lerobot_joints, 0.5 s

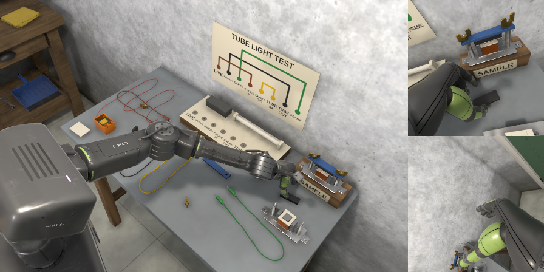R joints 3 41 45 133 -118 77 -75, 431 -391 375, 75 66 -7, 60 -72 -35, 96, tips 15 -12 123, 21 106 124, 4 106 125, -13 107 122, -28 104 102. L joints 74 12 -91 51 44 -52 91, 704 80 54, 15 -29 -95, -88 -47 0, 27, tips 15 -17 124, 15 -76 125, 6 -43 74, -10 -40 66, -21 -39 60. Torso joints 451. Base. Camera 137 -351 1048, 32 58 -75, 88 -48 1
{"right_j1.pos": 2.8, "right_j2.pos": 41.2, "right_j3.pos": 44.8, "right_j4.pos": 132.9, "right_j5.pos": -117.8, "right_j6.pos": 76.6, "right_j7.pos": -75.0, "right_grip.pos": 100, "right_thumb_x.pos": 14.9, "right_thumb_y.pos": -12.0, "right_thumb_z.pos": 123.1, "right_index_x.pos": 21.1, "right_index_y.pos": 105.6, "right_index_z.pos": 124.2, "right_middle_x.pos": 3.9, "right_middle_y.pos": 106.3, "right_middle_z.pos": 125.3, "right_ring_x.pos": -12.5, "right_ring_y.pos": 106.7, "right_ring_z.pos": 121.6, "right_little_x.pos": -28.2, "right_little_y.pos": 104.4, "right_little_z.pos": 102.2, "left_j1.pos": 74.1, "left_j2.pos": 12.4, "left_j3.pos": -90.5, "left_j4.pos": 51.2, "left_j5.pos": 44.2, "left_j6.pos": -51.7, "left_j7.pos": 90.9, "left_grip.pos": 29, "left_thumb_x.pos": 15.3, "left_thumb_y.pos": -17.2, "left_thumb_z.pos": 124.4, "left_index_x.pos": 15.4, "left_index_y.pos": -76.0, "left_index_z.pos": 125.4, "left_middle_x.pos": 6.4, "left_middle_y.pos": -43.2, "left_middle_z.pos": 74.2, "left_ring_x.pos": -9.8, "left_ring_y.pos": -40.5, "left_ring_z.pos": 66.3, "left_little_x.pos": -21.2, "left_little_y.pos": -38.8, "left_little_z.pos": 60.0, "t1.pos": 451.2, "forward.pos": 0.0, "left.pos": 0.0, "turn_left.pos": 0.0}

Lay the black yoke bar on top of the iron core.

{"right_j1.pos": 2.8, "right_j2.pos": 41.2, "right_j3.pos": 44.8, "right_j4.pos": 132.8, "right_j5.pos": -117.9, "right_j6.pos": 76.6, "right_j7.pos": -75.0, "right_grip.pos": 100, "right_thumb_x.pos": 14.9, "right_thumb_y.pos": -12.0, "right_thumb_z.pos": 123.1, "right_index_x.pos": 21.1, "right_index_y.pos": 105.6, "right_index_z.pos": 124.2, "right_middle_x.pos": 3.9, "right_middle_y.pos": 106.3, "right_middle_z.pos": 125.3, "right_ring_x.pos": -12.6, "right_ring_y.pos": 106.7, "right_ring_z.pos": 121.6, "right_little_x.pos": -28.2, "right_little_y.pos": 104.3, "right_little_z.pos": 102.2, "left_j1.pos": 72.9, "left_j2.pos": 11.3, "left_j3.pos": -90.5, "left_j4.pos": 49.2, "left_j5.pos": 43.2, "left_j6.pos": -50.7, "left_j7.pos": 91.5, "left_grip.pos": 30, "left_thumb_x.pos": 15.4, "left_thumb_y.pos": -16.2, "left_thumb_z.pos": 124.4, "left_index_x.pos": 15.3, "left_index_y.pos": -76.8, "left_index_z.pos": 125.5, "left_middle_x.pos": 6.3, "left_middle_y.pos": -43.2, "left_middle_z.pos": 74.8, "left_ring_x.pos": -9.8, "left_ring_y.pos": -40.6, "left_ring_z.pos": 66.6, "left_little_x.pos": -20.9, "left_little_y.pos": -38.6, "left_little_z.pos": 60.1, "t1.pos": 451.2, "forward.pos": 0.0, "left.pos": 0.0, "turn_left.pos": 0.0}
